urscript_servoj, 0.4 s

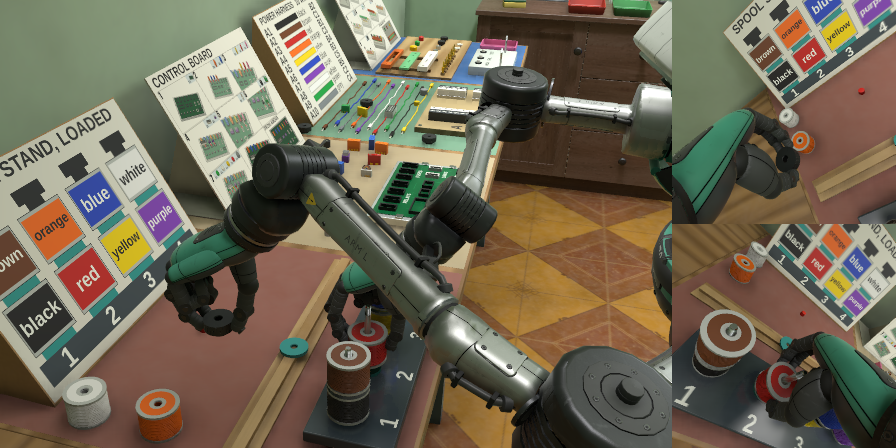R joints 109 1 -94 93 -122 88 -86, 494 143 869, 0 -1 -100, 100 -1 0, 44, tips 15 16 124, 24 75 125, 6 74 125, -10 43 56, -22 41 51. L joints 104 62 -73 96 72 -76 34, 622 297 975, 0 -2 -100, -100 -1 0, 27, tips 14 -24 124, 24 -65 125, 7 -66 125, -10 -43 56, -22 -42 51. Torso joints 157. Base. Camera 297 873 1436, 27 -84 -47, -95 -31 0
servoj([1.8995, 0.0185, -1.6466, 1.6293, -2.1355, 1.5403, -1.4954]) # right
rq_move(138) # right
set_thumb([0.015, 0.016, 0.124]) # right
set_index([0.024, 0.075, 0.125]) # right
set_middle([0.006, 0.074, 0.125]) # right
set_ring([-0.010, 0.043, 0.056]) # right
set_little([-0.022, 0.041, 0.051]) # right
servoj([1.8171, 1.0792, -1.2762, 1.6678, 1.2564, -1.3246, 0.5982]) # left
rq_move(184) # left
set_thumb([0.014, -0.024, 0.124]) # left
set_index([0.024, -0.065, 0.125]) # left
set_middle([0.007, -0.066, 0.125]) # left
set_ring([-0.010, -0.043, 0.056]) # left
set_little([-0.022, -0.042, 0.051]) # left
set_torso([0.157])
set_base([0.000, 0.000, 0.0000])

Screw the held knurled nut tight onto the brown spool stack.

servoj([1.8824, 0.0168, -1.6689, 1.6321, -2.1551, 1.5247, -1.4785]) # right
rq_move(177) # right
set_thumb([0.016, 0.028, 0.123]) # right
set_index([0.024, 0.068, 0.124]) # right
set_middle([0.006, 0.068, 0.123]) # right
set_ring([-0.011, 0.042, 0.056]) # right
set_little([-0.021, 0.041, 0.051]) # right
servoj([1.8172, 1.0801, -1.2760, 1.6692, 1.2566, -1.3246, 0.5986]) # left
rq_move(224) # left
set_thumb([0.017, -0.038, 0.121]) # left
set_index([0.023, -0.059, 0.123]) # left
set_middle([0.007, -0.059, 0.122]) # left
set_ring([-0.011, -0.043, 0.055]) # left
set_base([0.000, 0.000, 0.0002])
